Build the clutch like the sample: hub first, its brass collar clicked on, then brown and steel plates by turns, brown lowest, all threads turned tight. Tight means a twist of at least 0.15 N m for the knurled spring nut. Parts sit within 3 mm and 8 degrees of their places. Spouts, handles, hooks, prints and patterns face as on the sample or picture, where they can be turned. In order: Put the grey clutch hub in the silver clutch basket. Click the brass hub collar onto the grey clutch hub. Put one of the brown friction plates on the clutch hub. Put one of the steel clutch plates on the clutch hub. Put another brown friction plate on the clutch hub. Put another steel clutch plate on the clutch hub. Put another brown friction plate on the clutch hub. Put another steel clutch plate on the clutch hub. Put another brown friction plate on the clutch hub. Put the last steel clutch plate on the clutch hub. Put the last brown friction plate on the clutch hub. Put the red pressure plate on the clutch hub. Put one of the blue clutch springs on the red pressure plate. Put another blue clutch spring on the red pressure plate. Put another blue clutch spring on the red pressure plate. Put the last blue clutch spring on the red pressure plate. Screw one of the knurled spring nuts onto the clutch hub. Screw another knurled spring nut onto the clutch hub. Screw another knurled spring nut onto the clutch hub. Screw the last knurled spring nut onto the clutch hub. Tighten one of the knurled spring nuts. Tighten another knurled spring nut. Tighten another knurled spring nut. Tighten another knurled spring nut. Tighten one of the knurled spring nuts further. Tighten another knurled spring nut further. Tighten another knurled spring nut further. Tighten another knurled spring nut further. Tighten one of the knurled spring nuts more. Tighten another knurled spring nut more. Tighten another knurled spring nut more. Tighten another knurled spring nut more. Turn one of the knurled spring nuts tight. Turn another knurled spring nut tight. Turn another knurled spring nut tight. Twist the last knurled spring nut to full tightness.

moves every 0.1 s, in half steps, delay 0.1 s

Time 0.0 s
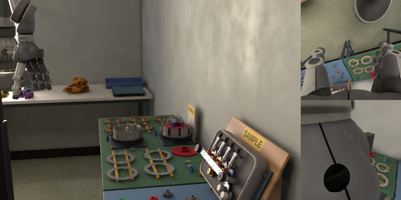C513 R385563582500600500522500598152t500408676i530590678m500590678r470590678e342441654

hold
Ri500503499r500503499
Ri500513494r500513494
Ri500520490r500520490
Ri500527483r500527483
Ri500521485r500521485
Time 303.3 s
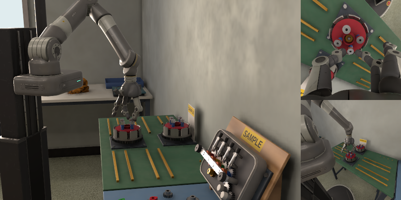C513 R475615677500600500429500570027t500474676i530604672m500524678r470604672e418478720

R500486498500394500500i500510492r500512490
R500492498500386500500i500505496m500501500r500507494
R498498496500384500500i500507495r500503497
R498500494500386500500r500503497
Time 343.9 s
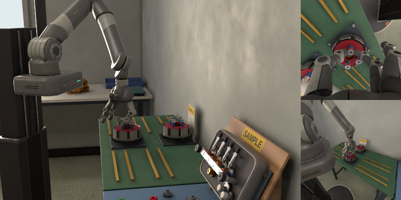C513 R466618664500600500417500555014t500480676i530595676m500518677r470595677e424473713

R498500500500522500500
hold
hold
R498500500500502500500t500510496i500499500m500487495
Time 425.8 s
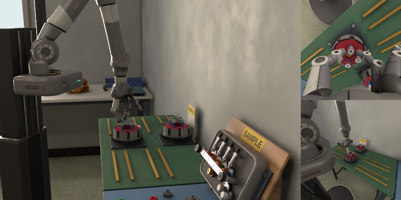C513 R464617675500600500549500587029t500473676i530622659m500525678r470625657e436453665

R500504500500490500500
R500500500500500500500
hold
hold
hold
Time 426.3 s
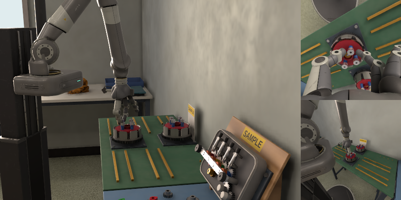C513 R464618675500600500534500594029t500473676i530622659m500525678r470625657e438454665

hold
Rt500508500i500502498m500491500
Rt500503499m500495498r500499501
Rt500512496i500499500m500482493r500495504
Rt500505500i500503497m500499500r500501500
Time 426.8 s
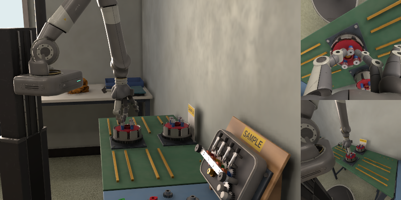C513 R464618675500600500534500594020t500477676i530622660m500520678r470625657e438454665

Rt500505499i500503497m500493498r500500501
Rt500514495i500502498m500477491r500496504
Rt500524489i500497502m500463480r500493506
Rt500525487i500494504m500461478r500491507
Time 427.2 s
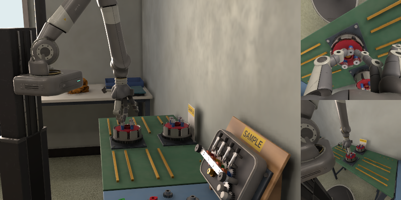C513 R464618675500600500534500594015t500479675i530618663m500518677r470621660e438454665

Rt500526487i500495504m500461478r500492506
Rt500526488i500498502m500462479r500492506
Ri500499500r500492505
Ri500499501m500461479r500493505
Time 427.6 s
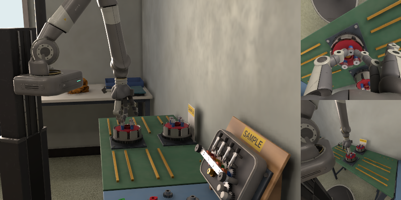C513 R464618675500600500534500594014t500480675i530610669m500517677r470611668e438454665

Ri500497502r500495503
R500498500500512500500i500495503r500496502
R500498500500532500500i500497502r500499500
R500498500500554500500i500498501r500497501
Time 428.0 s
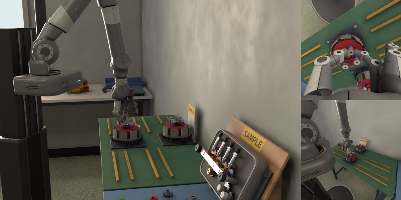C513 R464618675500600500541500591014t500480675i530605672m500517677r470604672e438454665

R500498500500574500500i500499501r500496502
R500498500500584500500i500499500r500494503
R500498500500586500500
R500498500500586500500i500502498r500496502
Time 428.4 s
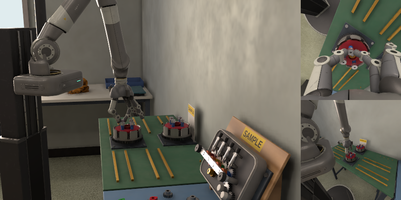C513 R464618675500600500584499554014t500480675i530603673m500517677r470599674e437454668

R500498500500584500500
R500498500500584502500
R500498500500586502500r500498501
R500500500500586500500
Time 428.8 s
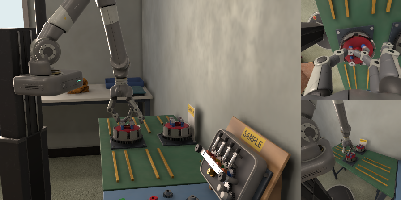C513 R464618675500600500600500491014t500480675i530601675m500517677r470597676e435454673

R500500500500584500500
R500498500500584500500e487504535
R502498500500584500500
R500500500500584500500
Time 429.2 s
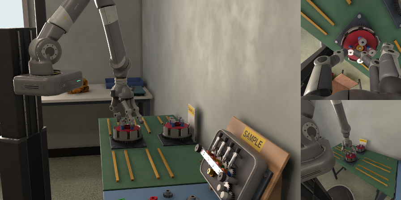C513 R464618675500600500573500431014t500480675i530601675m500517677r470596676e433455680

R500500498500586500500
R500498498500586500500
R500500498500584500500
R500500498500586500500
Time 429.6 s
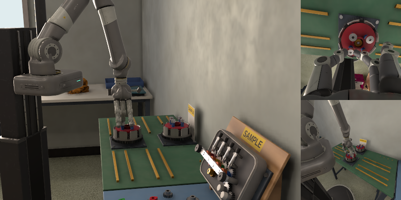C513 R464618675500600500523500403014t500480675i530601675m500517677r470596676e430457687

R500500498500586500500
R500500498500578500500
R500498498500564500500
R500500498500542500500
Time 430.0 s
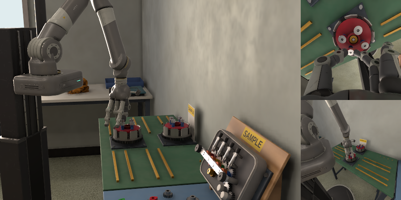C513 R464618675500600500460500408014t500480675i530601675m500517677r470596676e427460695

R500500498500518500500
hold
hold
R500498498500510500500
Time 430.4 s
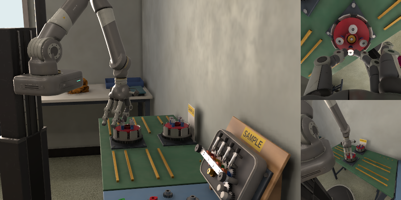C513 R464618675500600500443500418014t500480675i530601675m500517677r470596676e426461698

R500498498500520500500
R500500498500530500500
R500500498500536500500
R500498498500532500500
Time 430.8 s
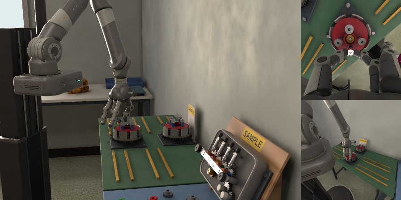C513 R464618675500600500429500429014t500480675i530601675m500517677r470596676e425461699

R500498496500524500500
R500500496500514500500
hold
hold
